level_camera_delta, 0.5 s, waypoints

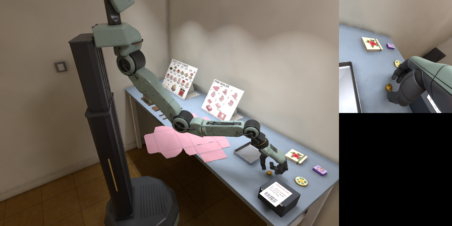R 477 776 732, 0 100 0, 93 0 -37, 38, tips 20 27 149, 31 84 150, 8 85 150, -13 49 80. Base. Camera 824, -2 50 86, 100 5 0

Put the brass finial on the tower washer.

R504530504500500500501t500500500i500500500m500500500r500500500 B500500500
